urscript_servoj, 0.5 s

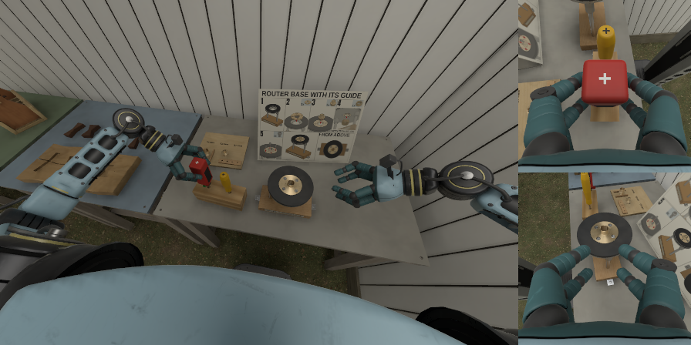R joints 25 86 -42 125 -51 43 -159, 388 -167 234, 15 81 -57, 98 -18 0, 35, tips 18 -26 130, 19 26 131, -19 25 131, -19 -25 131. L joints 5 59 -5 105 -76 88 -168, 395 258 182, -7 -70 -71, -100 10 0, 40, tips 18 28 130, 19 -28 131, -19 -28 131, -19 28 131. Torso joints 815. Base. Head 10 57. Camera 122 13 652, 53 9 -84, 17 -98 0
servoj([0.4361, 1.5092, -0.7359, 2.1862, -0.8949, 0.7589, -2.7709]) # right
rq_move(175) # right
set_thumb([0.018, -0.026, 0.130]) # right
set_index([0.019, 0.026, 0.131]) # right
set_middle([-0.019, 0.025, 0.131]) # right
set_ring([-0.019, -0.025, 0.131]) # right
servoj([0.0799, 1.0298, -0.0927, 1.8296, -1.3266, 1.5442, -2.9259]) # left
rq_move(164) # left
set_thumb([0.018, 0.028, 0.130]) # left
set_index([0.019, -0.028, 0.131]) # left
set_middle([-0.019, -0.028, 0.131]) # left
set_ring([-0.019, 0.028, 0.131]) # left
set_torso([0.815])
set_base([0.000, 0.000, 0.0000])
set_head([0.1759, 0.9963])

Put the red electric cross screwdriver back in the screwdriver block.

servoj([0.4409, 1.6308, -0.7225, 2.1804, -0.7195, 0.7923, -2.8976]) # right
rq_move(176) # right
set_thumb([0.018, -0.025, 0.130]) # right
set_index([0.019, 0.025, 0.131]) # right
servoj([0.0952, 1.0892, -0.0216, 1.7790, -1.2494, 1.6221, -2.9522]) # left
rq_move(68) # left
set_thumb([0.018, 0.049, 0.131]) # left
set_index([0.019, -0.049, 0.131]) # left
set_middle([-0.019, -0.049, 0.131]) # left
set_ring([-0.019, 0.049, 0.131]) # left
set_head([0.1739, 0.9954])
